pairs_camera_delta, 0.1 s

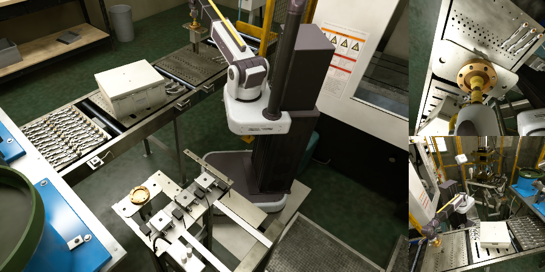R -61 -719 1704, 0 71 71, 100 1 -2, 0. Camera 928, 0 -71 -71

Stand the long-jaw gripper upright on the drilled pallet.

position x=+4 y=+7 z=+8
